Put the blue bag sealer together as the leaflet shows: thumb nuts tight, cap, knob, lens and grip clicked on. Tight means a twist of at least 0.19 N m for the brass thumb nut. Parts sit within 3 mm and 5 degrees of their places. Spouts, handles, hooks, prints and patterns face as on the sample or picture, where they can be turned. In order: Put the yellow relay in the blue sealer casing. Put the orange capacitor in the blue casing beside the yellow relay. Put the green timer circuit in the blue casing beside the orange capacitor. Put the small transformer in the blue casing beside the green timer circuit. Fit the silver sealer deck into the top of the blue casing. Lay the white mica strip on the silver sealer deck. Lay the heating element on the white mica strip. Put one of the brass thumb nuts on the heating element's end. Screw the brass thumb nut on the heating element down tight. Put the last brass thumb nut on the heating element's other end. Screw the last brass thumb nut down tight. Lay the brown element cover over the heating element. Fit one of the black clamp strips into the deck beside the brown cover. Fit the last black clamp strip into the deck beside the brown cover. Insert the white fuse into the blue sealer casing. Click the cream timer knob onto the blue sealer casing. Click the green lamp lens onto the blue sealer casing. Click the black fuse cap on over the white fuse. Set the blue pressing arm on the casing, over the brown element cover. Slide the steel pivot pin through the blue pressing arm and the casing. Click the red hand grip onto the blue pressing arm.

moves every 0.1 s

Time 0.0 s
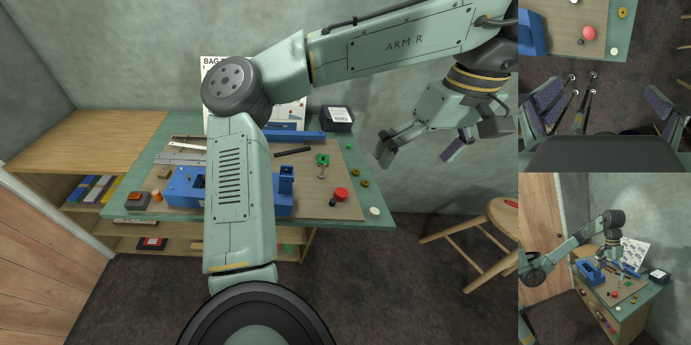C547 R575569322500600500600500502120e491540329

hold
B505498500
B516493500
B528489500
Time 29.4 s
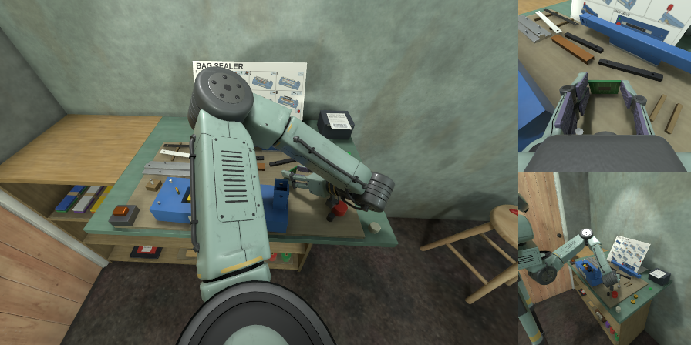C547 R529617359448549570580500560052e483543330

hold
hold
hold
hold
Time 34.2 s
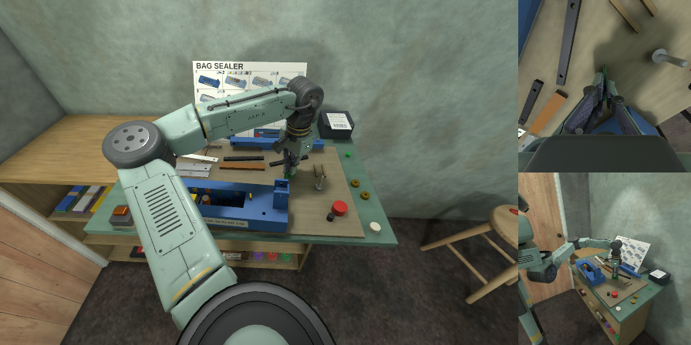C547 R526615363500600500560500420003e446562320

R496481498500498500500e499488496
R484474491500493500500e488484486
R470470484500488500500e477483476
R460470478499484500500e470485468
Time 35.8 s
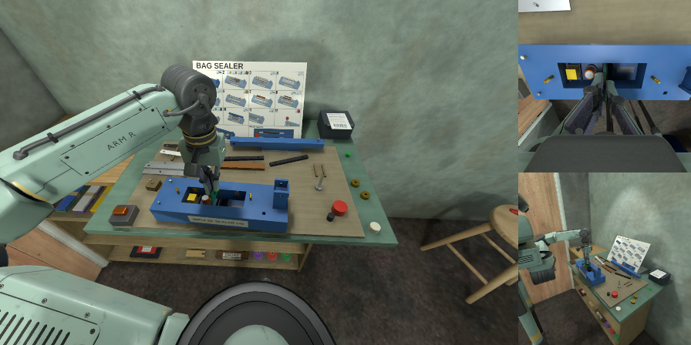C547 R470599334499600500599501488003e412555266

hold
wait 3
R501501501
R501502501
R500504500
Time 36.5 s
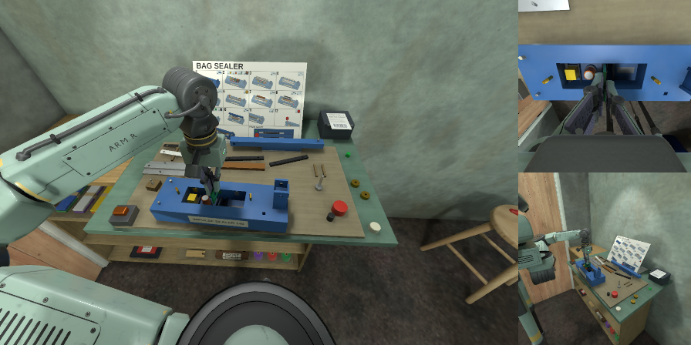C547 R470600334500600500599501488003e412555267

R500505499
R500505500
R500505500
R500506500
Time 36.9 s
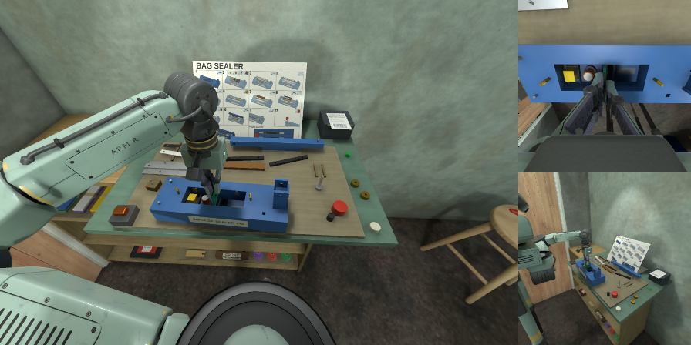C547 R470602334500600500599500487003e412556266

R500506500
R500505500
R500505500
R500505500
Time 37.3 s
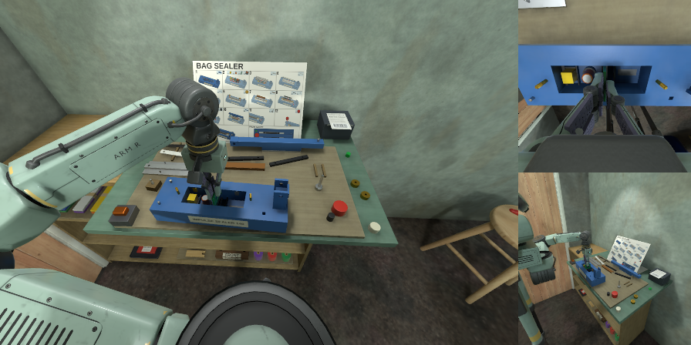C547 R470605334500600500599500487003e411558267

R500505500
R500505500
R500506500
R500506500
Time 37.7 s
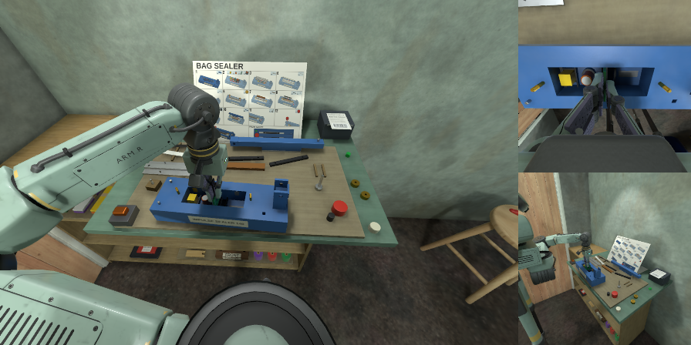C547 R470607334499600500599501488003e411559267

R500505500
R500505500
R500505500
R500505500
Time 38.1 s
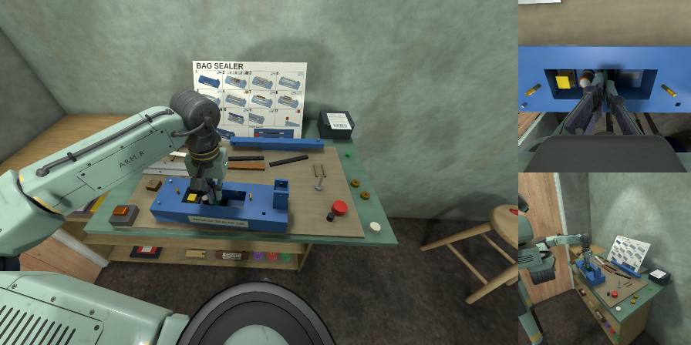C547 R470609334500600500599500488003e411560267

R500506500
R500506499
R500504500
R500503500
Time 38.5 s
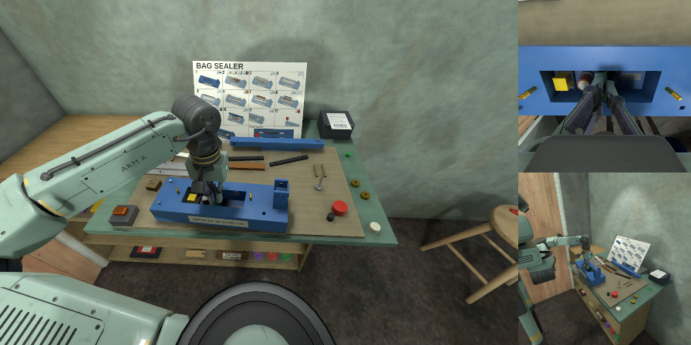C547 R470612333499600500599501488003e411562267

hold
hold
hold
R500500500500500500510
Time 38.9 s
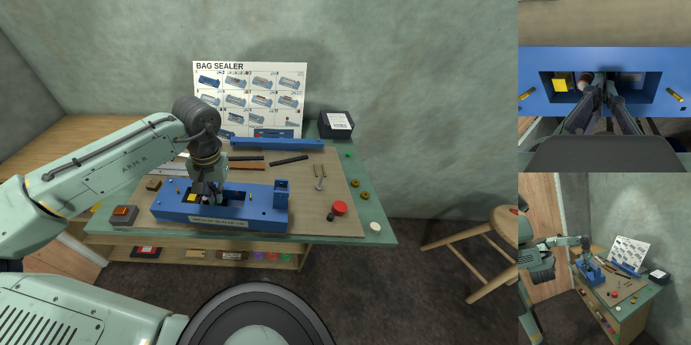C547 R470612333500600500599501488003e411562267

R500500500500500500504
R500495500
R500486500e502490499
R493479500500504500526
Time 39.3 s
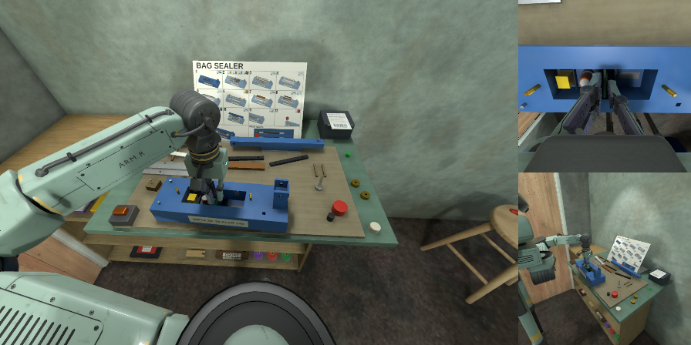C547 R470608333499600500599501487010e411560266

R482477498499511500500e499492488
R470478496499520500500e499488477
R459480495500527500500e499490471
R452484494500531500500e499493468
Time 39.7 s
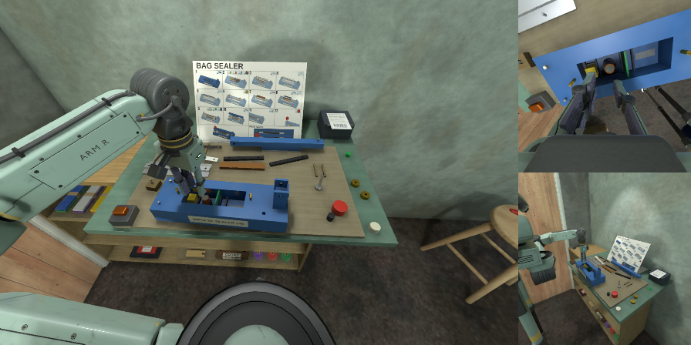C547 R455599332500600500590500456033e410556258

R448491494500533500500e500493467
R449499494500533500500e501496473
R448505494500534500500e499506477
R449508495500534500500e500504481
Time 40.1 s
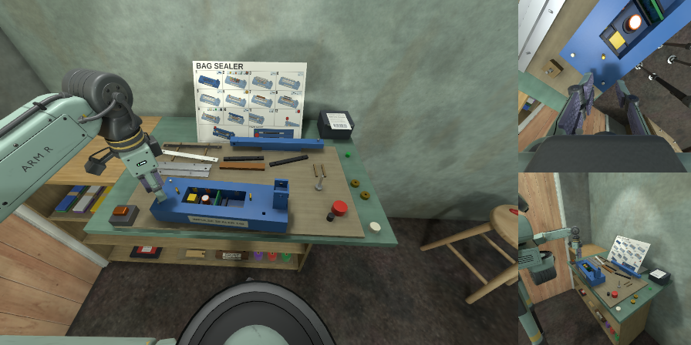C547 R433599330501600500557500418036e410556245

R449510495500533501500e500505484
R452510494500532501500e499509488
R454511494500531501500e500504490
R459512495500527501500e501500491
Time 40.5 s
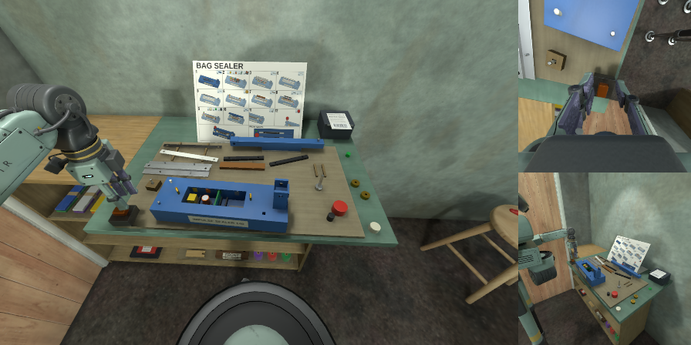C547 R412604328501600500515500401036e410558239

R470513497500520501500e499506496
R481513498500513501500e498509499
R492511500500506501500e499506499
R498507500
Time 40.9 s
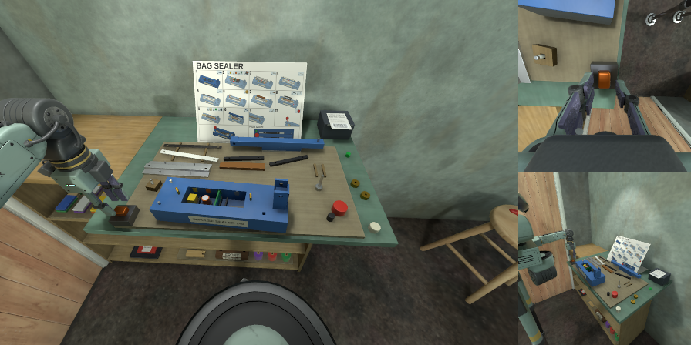C547 R405608327500600500498500400036e409561238

hold
hold
hold
R500505501
R500510501
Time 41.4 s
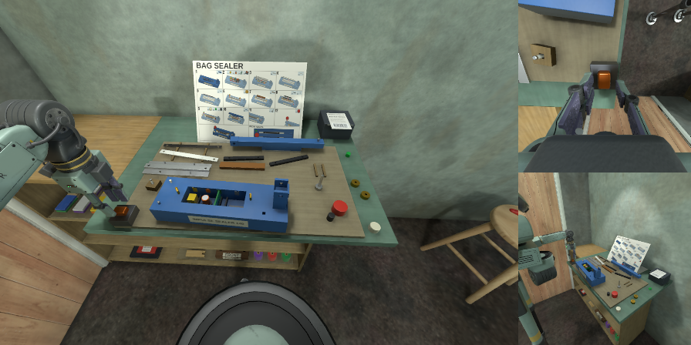C547 R405609327500600500498500400036e409562238

R500512501
R500511500501499500500
R500509500
R500506500
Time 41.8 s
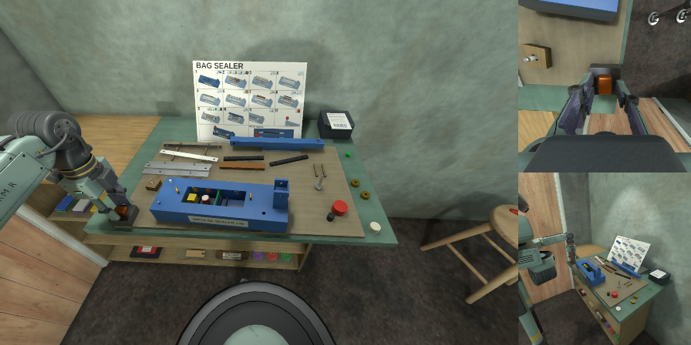C547 R405614327500600500499500400036e409564237

hold
hold
R500500500500500500481
hold
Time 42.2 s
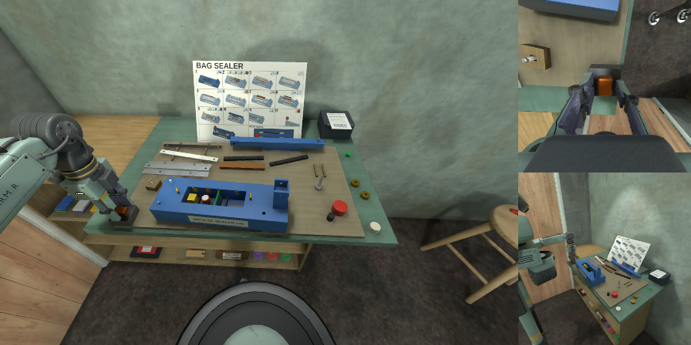C547 R405615327500600500499500400034e409565237

hold
hold
hold
hold
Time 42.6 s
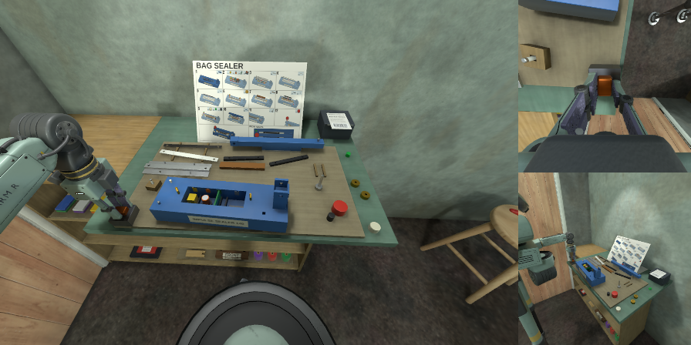C547 R405615327500600500499500400023e409565237

R500500500500500500492
hold
hold
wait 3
R502491500
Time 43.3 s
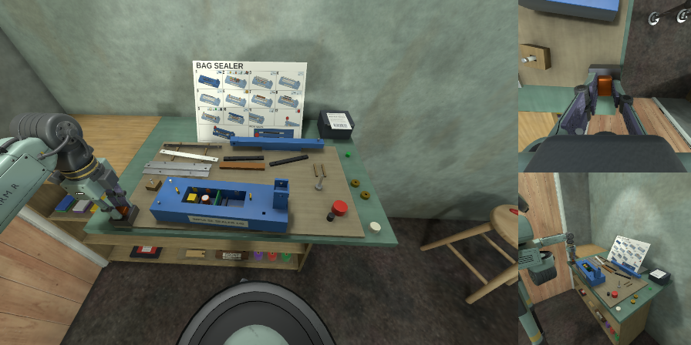C547 R405615327500600500499500400023e409565237

R506480500e502487502
R519467502500501500500e503479504
R533458503500502500500e504477506
R543457504500502500500e505476509
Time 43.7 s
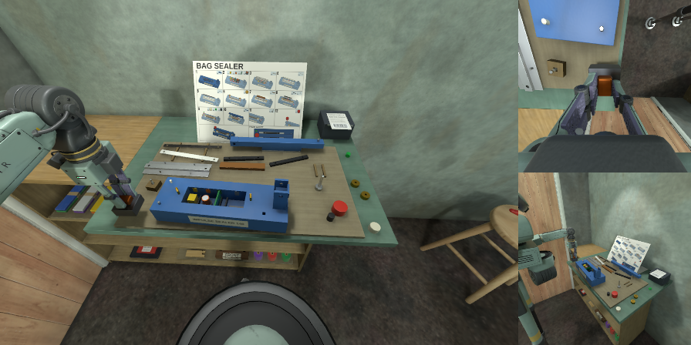C547 R415601328500600500497500400023e410558239

R549461504500502500500e505477511
R554469504500502500500e505479513
R559478504500502500500e505481516
R561490505500503500500e504485519
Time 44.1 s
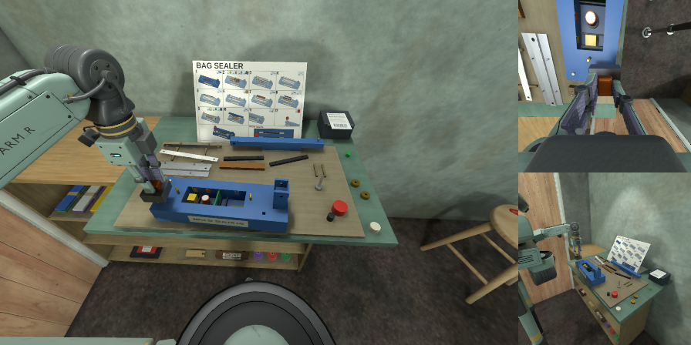C547 R439590329499600500494500400023e412549244

R563498506500503499500e504487524
R562504505500502499500e505488527
R563507505500502499500e506488531
R559508504500503499500
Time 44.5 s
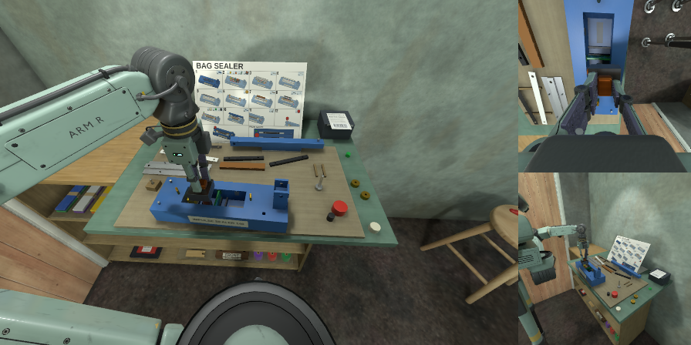C547 R466593331500600500490500400023e414543256

R555508504e504504541
R542509504500502500500e503509536
R528511503e504505525
R514510501e501503511
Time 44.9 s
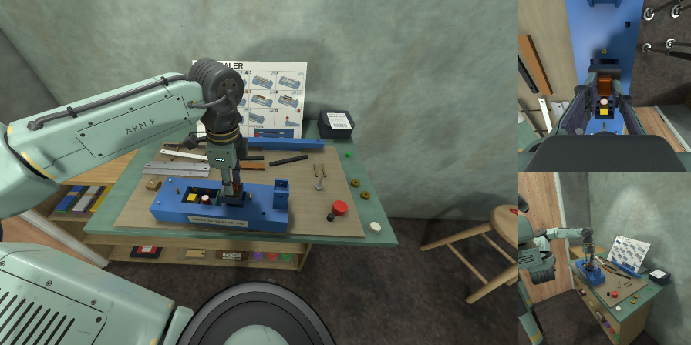C547 R482597332499600500488500401023e417545270

R505507500e500503504
R501502500e499502500
R500499500e499500499
R500498500e500499500
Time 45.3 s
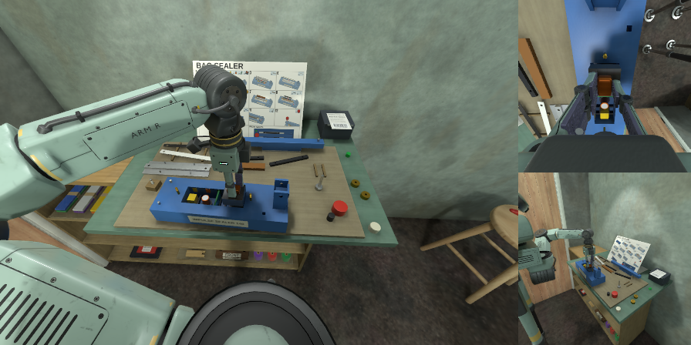C547 R483599332500600500488500401023e417546271

Re500499499
hold
hold
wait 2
R500499500
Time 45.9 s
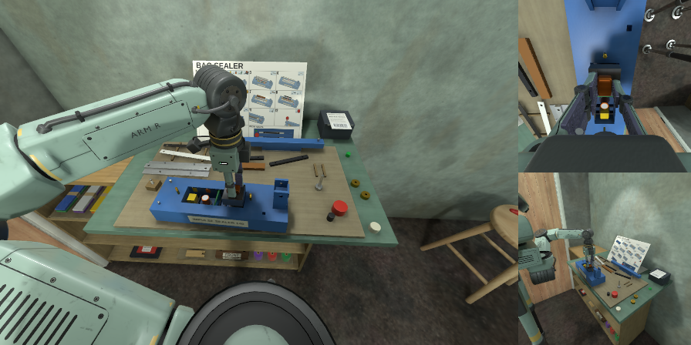C547 R483599332500600500488500401023e417545271

R500501500
R500503500
R500504500
R500503499
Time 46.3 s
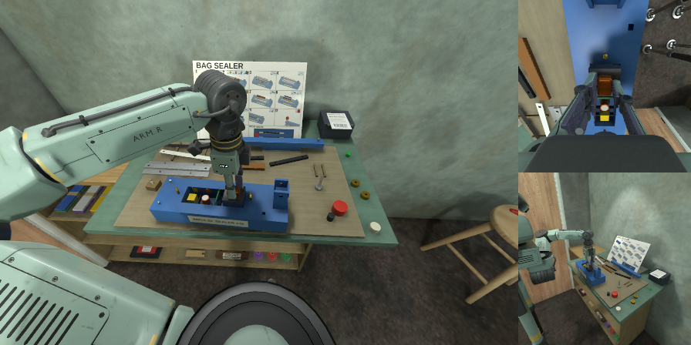C547 R483601332500600500488500401023e416546272

R500503499
R500503500
R500503500
R500503500
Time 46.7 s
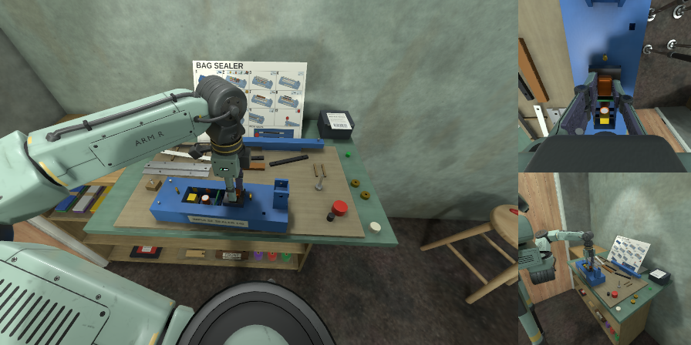C547 R483604332500600500488500401023e416547272

R500504500
R500504500e500500500
R500503499e500499499
R500503499e499500499
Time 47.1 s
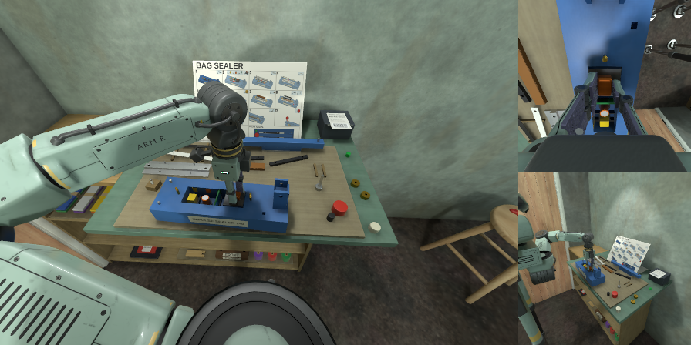C547 R483606332500600500488500401023e416548272

R501503500e499502501
R500503500e500502501
R500503500e500501500
R500503500e499501500
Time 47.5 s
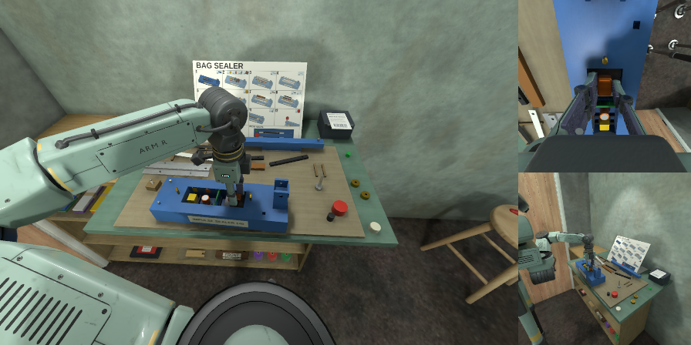C547 R483608332500600500488500401023e416549272

R500503500e499501500
R500504499e499502500
R500504499e500501500
R500503500e500501500
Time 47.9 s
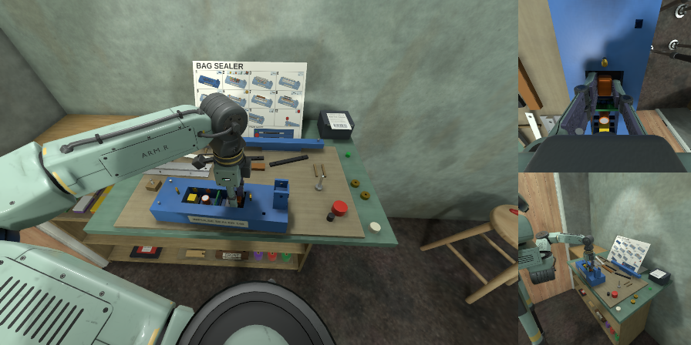C547 R483611332500600500488500401023e415550272

R500501500e500501500
R500500500e500501501
hold
hold
hold
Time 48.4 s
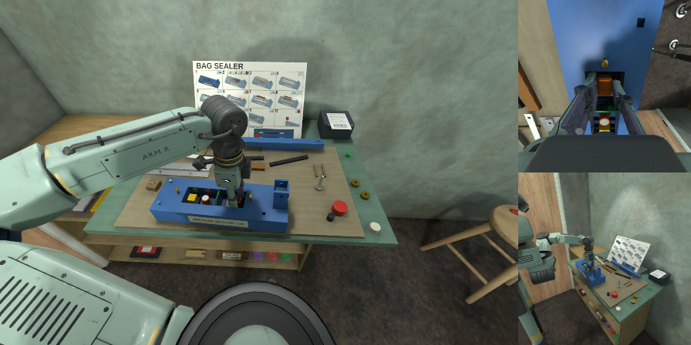C547 R483612332500600500488500401023e415551273

R500500500500500500510
hold
R500495500
R500486500
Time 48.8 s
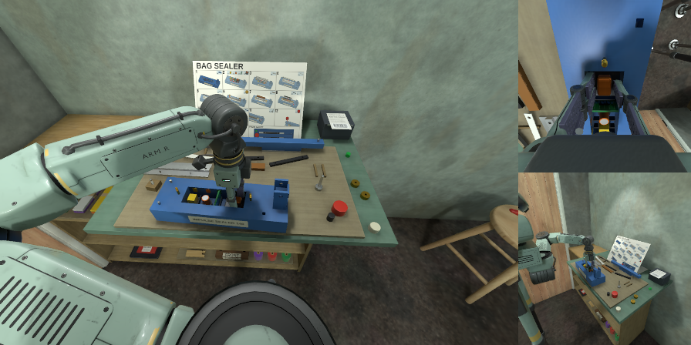C547 R483611332500600500488500401032e415551273

R494480506e501492496
R481482515e500495495
R468489524e498502496
R457497533500499500500e497508499
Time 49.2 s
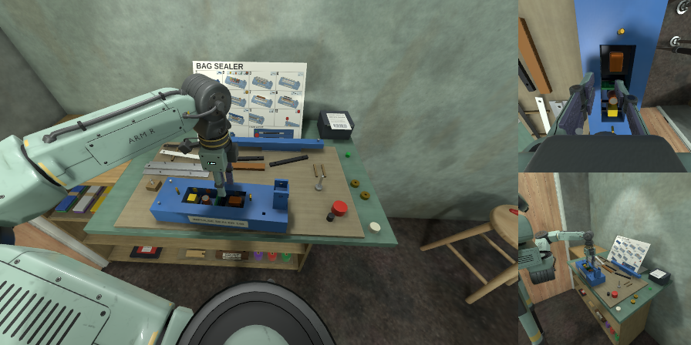C547 R473604340500600500488500401033e415549271

R450501538e498509503
R448502540500499500500e499509507
R448503540e501509513
R448506540501499501500e502509515
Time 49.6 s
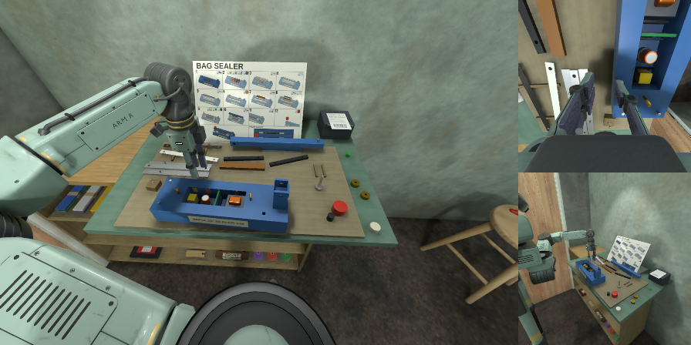C547 R451605358501600499489499401033e415554275

R449510538e503509517
R452513536501499501500e504511520
R459516532e504513519
R472517523501499501500e504510516
